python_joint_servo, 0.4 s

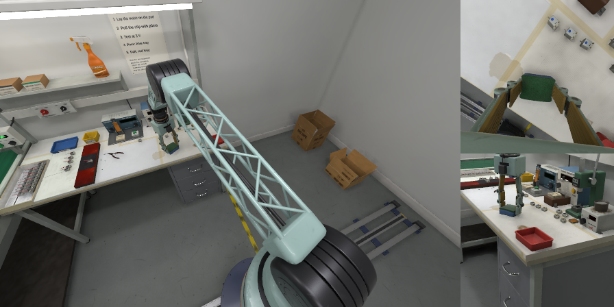R joints -14 73 59 1 48 -16, 1016 240 31, 0 1 -100, 49 -87 -1, 81. Torso joints 228. Camera 53 179 896, 62 -26 -74, -39 -92 0
arm.servo_j([-0.237, 1.266, 1.031, 0.009, 0.844, -0.277])
arm.gripper.move(0.081)
torso.move(0.228)

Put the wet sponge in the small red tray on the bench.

arm.servo_j([-0.239, 1.257, 1.033, 0.000, 0.854, -0.269])
arm.gripper.move(0.079)
